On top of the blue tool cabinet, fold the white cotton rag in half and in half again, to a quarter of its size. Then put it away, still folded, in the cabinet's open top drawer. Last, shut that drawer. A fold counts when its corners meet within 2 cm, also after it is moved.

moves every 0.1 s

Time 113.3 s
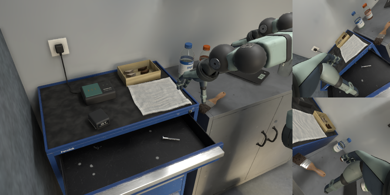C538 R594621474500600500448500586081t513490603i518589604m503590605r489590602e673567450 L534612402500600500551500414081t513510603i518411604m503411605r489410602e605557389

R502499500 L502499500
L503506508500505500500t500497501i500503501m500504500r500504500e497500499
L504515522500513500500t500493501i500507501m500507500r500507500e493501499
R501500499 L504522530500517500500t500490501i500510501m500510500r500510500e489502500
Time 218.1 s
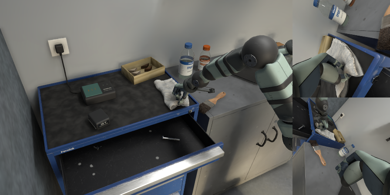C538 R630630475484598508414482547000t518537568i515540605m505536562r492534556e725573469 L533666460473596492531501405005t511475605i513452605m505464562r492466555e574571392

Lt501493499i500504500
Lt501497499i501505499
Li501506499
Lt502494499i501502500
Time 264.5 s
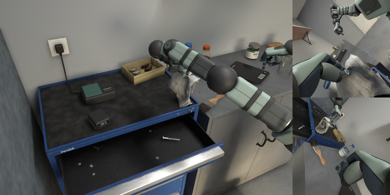C538 R629631475485598508414483547000t518537568i515540605m505536562r492534556e725573469 L539633464525596512414527458000t522471604i514459605m506463553r491464547e555596396

Rt499500511i498512503
Rt498488529i498528503
Rt496465535i499539500
Rt496455523i500535497
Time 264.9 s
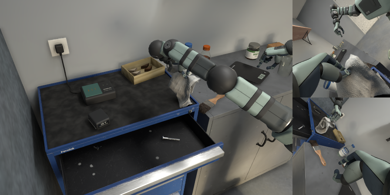C538 R629631475485598508414483547024t514517602i513570608m505536562r492534556e725573469 L539633464525596512414527458000t522471604i514459605m506463553r491464547e555596396

Rt498467508i500525496
Rt499483499
Rt500493498
hold
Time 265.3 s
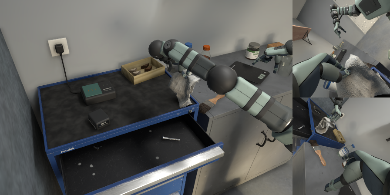C538 R629631475485598508414483547059t513491604i513588604m505536562r492534556e725573469 L539633464525596512414527458000t522471604i514459605m506463553r491464547e555596396

hold
hold
R489503502494502504500t500505501i500495501
R476507505487503508500t500510501i500491501
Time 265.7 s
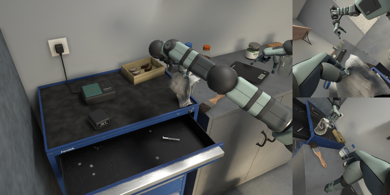C538 R626631475481598502415482550056t513493604i513585605m505536562r492534556e724574470 L539633464525596512414527458000t522471604i514459605m506463553r491464547e555596396

R471509508484503510500t500512501i500489501
R471509508484504511500t500512500i500490500
R472509506485504510500i500490500 L502499499
R473508505485503510500t500507500i500494500
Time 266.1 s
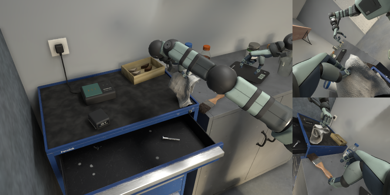C538 R612635478467592481421483558036t513506604i513572605m505536562r492534556e717581478 L539633464525596512414527458000t522471604i514459605m506463553r491464547e555596396

R473508505485503510500t500502500i500499500e485525520
R472509507484503511500t500509500i500493500m500500499r500500499e484526519
R472510507484503510500t500501500i500498500m500501500e484524516
R472510506485503510500t500502500i500497500m500500501e482525515
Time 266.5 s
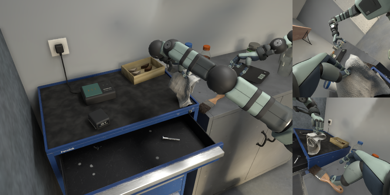C538 R599639480453579462426487566029t513511604i513567605m505537562r492534555e711590486 L539633464525596512414527458000t522471604i514459605m506463553r491464547e555596396

R472509505485504510500i500501500m500500501
R474508505486504510500
R485505503491502506500
R496501501
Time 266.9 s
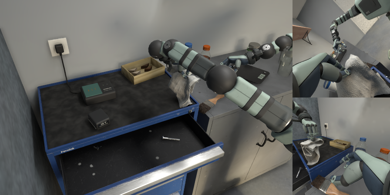C538 R589642482443566452430491570029t513511604i513568605m505537563r492534555e705599490 L539633464525596512414527458000t522471604i514459605m506463553r491464547e554596395

R501499499500500501500
hold
hold
hold
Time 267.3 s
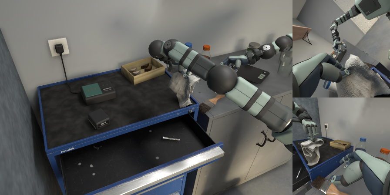C538 R589642481443566452430490570029t513511604i513568605m505537563r492534555e704600490 L539633464525596512414527458000t522471604i514459605m506463553r491464547e554596395

R487503498497501502500t500501500i500499500
R473506496493502504500t500505500i500495500
R467508495492502505500
R467507496493503505500i500496500m500500499
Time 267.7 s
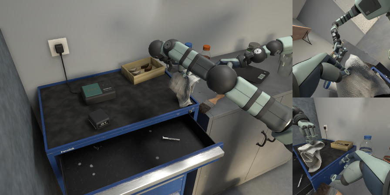C538 R577644480438558447432493573023t513515604i513564605m505537563r492534555e696604491 L539633464525596512414527458000t522471604i514459605m506463553r491464547e555596396

R469507495493503505500t500512498i501488498m500500498r500500499
R469507495492503505500t500501500i500499500m500500499r500500501
R471507495493502505500m500500501r500500501
R473508494494502504500m500500501
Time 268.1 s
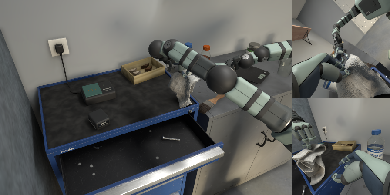C538 R563647478433548444435497576019t513518604i513561605m505537562r492534556e683610489 L539633464525596512414527458000t522471604i514459605m506463553r491464547e554595395

R476508491494502504500
R479508489495502503500e478518494
R483509488497502503500e481517494
R486509488498501502500e483515494
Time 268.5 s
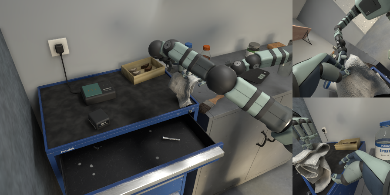C538 R554651473429542443437499577020t513517604i513562605m505537562r492534556e674617487 L539633464525596512414527458000t522471604i514459605m506463553r491464547e555596395

R492505492e490510496
R499500497e495503498
Re498500499
hold
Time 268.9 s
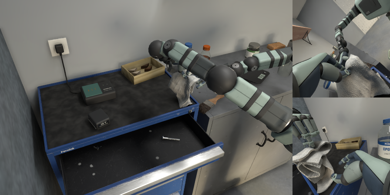C538 R552652472429541442437500577020t513517604i513562605m505537562r492534556e672619486 L539633464525596512414527458000t522471604i514459605m506463553r491464547e555596395

R500499499
R494502497
R487505494
R485506493
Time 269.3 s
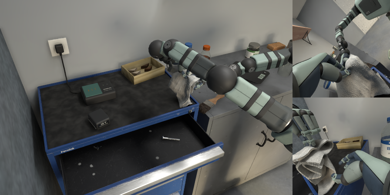C538 R548654470429541442437500577020t513517604i513562605m505537562r492534556e669620484 L539633464525596512414527458000t522471604i514459605m506463553r491464547e555596395

R486505492
R488505493
R490505492
R491505492
